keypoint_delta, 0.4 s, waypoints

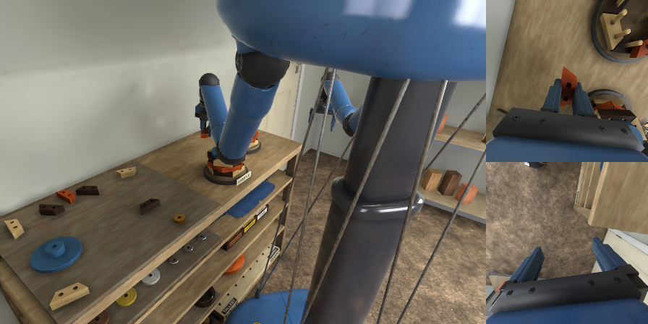R 405 513 1282, 0 100 0, -96 0 28, 94. L -128 501 1124, -7 98 17, 94 12 -31, 25. Base. Camera 613, 3 49 87, 100 -5 0

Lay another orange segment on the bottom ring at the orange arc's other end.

R500500500 L593499645494498469540508451 B500500500
